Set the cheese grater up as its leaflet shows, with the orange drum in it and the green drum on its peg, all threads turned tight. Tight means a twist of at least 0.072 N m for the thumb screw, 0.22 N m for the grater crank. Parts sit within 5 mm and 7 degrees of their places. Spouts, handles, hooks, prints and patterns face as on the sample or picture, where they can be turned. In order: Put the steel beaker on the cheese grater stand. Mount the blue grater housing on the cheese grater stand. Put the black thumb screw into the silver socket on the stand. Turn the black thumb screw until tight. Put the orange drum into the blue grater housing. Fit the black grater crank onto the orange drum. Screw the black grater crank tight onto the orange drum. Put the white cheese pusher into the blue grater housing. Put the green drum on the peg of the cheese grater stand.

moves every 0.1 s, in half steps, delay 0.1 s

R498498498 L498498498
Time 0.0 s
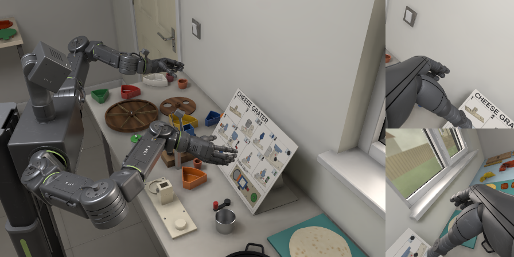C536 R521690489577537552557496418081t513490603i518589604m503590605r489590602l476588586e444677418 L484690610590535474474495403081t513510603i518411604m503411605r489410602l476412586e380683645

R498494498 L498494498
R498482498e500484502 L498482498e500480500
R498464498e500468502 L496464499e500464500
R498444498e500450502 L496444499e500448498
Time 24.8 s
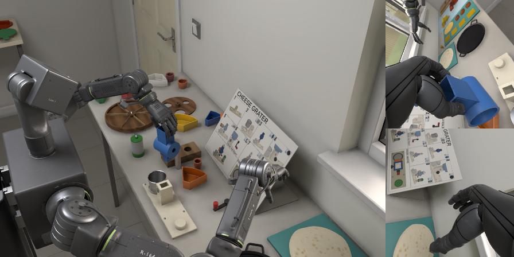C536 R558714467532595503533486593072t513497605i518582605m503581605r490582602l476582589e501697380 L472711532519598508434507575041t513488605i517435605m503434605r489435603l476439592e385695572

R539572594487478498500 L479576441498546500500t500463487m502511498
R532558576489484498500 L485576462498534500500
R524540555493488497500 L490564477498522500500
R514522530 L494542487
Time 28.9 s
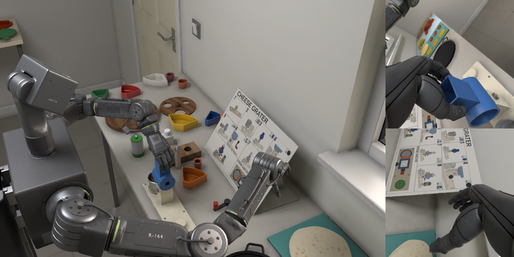C536 R566728485533594500520493598072t513497605i518582605m503581605r490582602l476582589e504700403 L469735522518598502458505591055t513495604i518428605m504428605r489428602l476429592e386705570

L500414510500486500500t500496500i500505500m500505500r501505500l501503500
L501402526498474502500t500494500i500507500m500506500r501505500l501507501
R498498498 L502398542496464503500i500505500r500505500
L503416571494456503500t500494500i500505500m500505500r500505500
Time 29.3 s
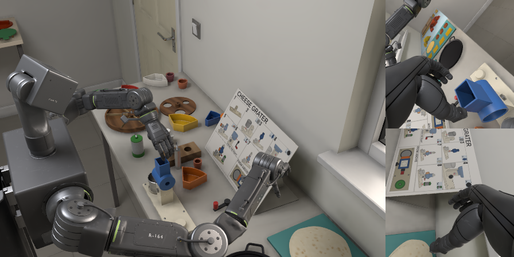C536 R566728485533594500520493598072t513497605i518582605m503581605r490582602l476582589e504700403 L469722524517598503451506587054t513494604i518429605m504428605r490428602l477429592e387701571

L503440595494452503500i500502500m500501500l500501500
L505468619495450505500t501484498i500508499m500505499
L505484631495448505500t500499500i500501500m500501500r500501500
L507494639495448505500t500488498i500507499m500505499
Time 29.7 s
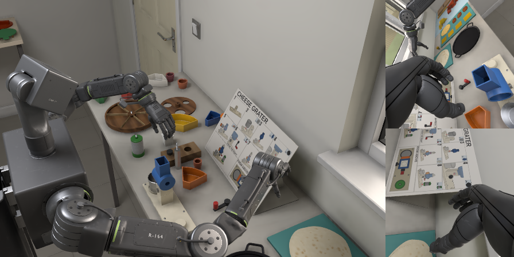C536 R566728485533594500520493598072t513497605i518582605m503581605r490582602l476582589e504700403 L470713539514599504430507571040t513485604i517434605m504432605r490432602l477430592e382695573

L507500639497448505500t499506501i500498500m499500500
L506510633497450505500i500498500
L504522623497450505500
L503540607497450505500m500499500
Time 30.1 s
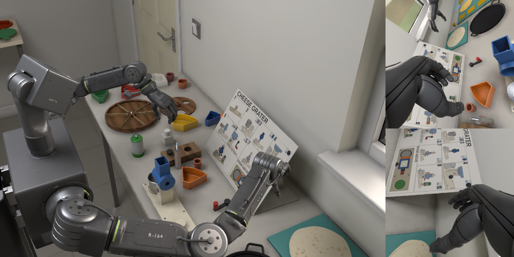C536 R566728485533594500520493598072t513497605i518582605m503581605r490582602l476582589e504700403 L471713561510599504413507549042t512487605i517433605m503433605r490432602l477430592e377692573

L505556593497448505500
L503576575497448505500
L502592558497448505500
L502610542497448505500
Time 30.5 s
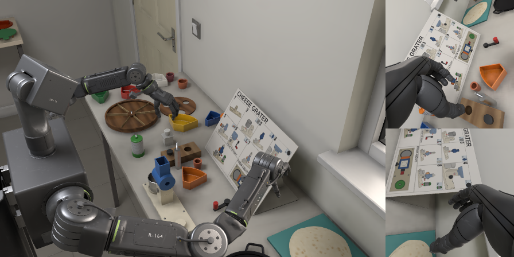C536 R566728485533594500520493598072t513497605i518582605m503581605r490582602l476582589e504700403 L472722576506600503403505523044t512489605i517432605m503432605r490432602l477430592e375693573

L501626528497448505500e497522494
L499636518497450505500e501532492
L500642512496450503500e508540490
L499638508496454503500
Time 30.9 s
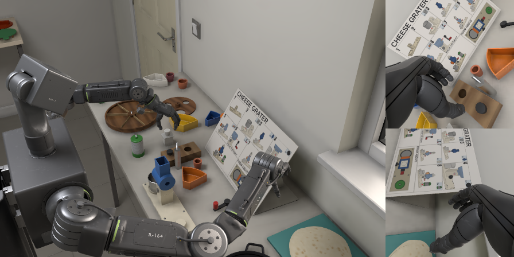C536 R566728485533594500520493598072t513497605i518582605m503581605r490582602l476582589e504700403 L472741581502600502400502495045t512489605i517432605m503432605r490432602l477430592e373696572

L499628506496456503500
L498604502498464502500
L498580500498472502500
L500550498
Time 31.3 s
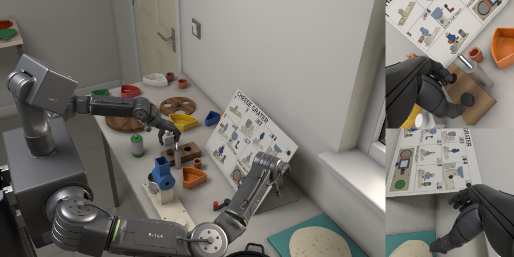C536 R566728485533594500520493598072t513497605i518582605m503581605r490582602l476582589e504700403 L472760583501600500404501473045t512489605i517432605m503432605r490432602l477430592e375703570

hold
hold
hold
hold
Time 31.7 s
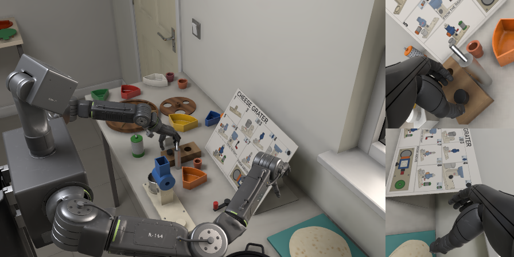C536 R566728485533594500520493598072t513497605i518582605m503581605r490582602l476582589e504700403 L472765583500600500405500468045t512489605i517432605m503432605r490432602l477430592e376706569

hold
Le503514495
Le501536486
Le499558474
Le501574463
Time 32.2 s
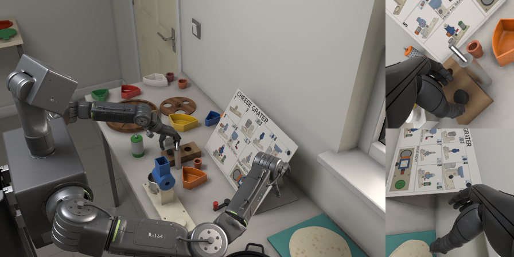C536 R566728485533594500520493598072t513497605i518582605m503581605r490582602l476582589e504700403 L472765583500600500405500468045t512489605i517432605m503432605r490432602l477430592e376708568

Le506584454
Le513590447
Le519594438
Le530594430
